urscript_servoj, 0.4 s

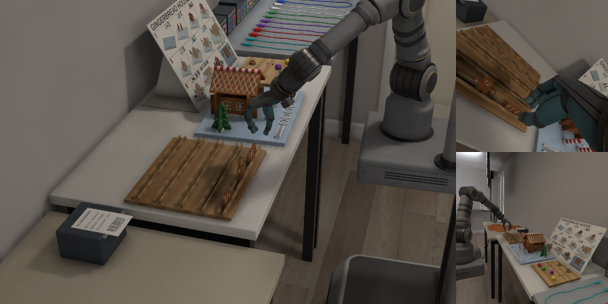R joints -62 14 -14 103 -38 50 83, 417 287 957, 0 0 -100, 98 -20 1, 19, tips 13 24 105, 18 55 106, 4 55 105. Torso joints 487. Base. Camera 104 1679 1734, 24 -83 -51, -96 -26 -2
servoj([-1.0894, 0.2450, -0.2504, 1.7992, -0.6695, 0.8794, 1.4400])
rq_move(195)
set_thumb([0.013, 0.024, 0.105])
set_index([0.018, 0.055, 0.106])
set_middle([0.004, 0.055, 0.105])
set_torso([0.487])
set_base([0.000, 0.000, 0.0000])

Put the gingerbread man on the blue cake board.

servoj([-1.0360, 0.4768, -0.1895, 1.5064, -0.5696, 0.8304, 1.2255])
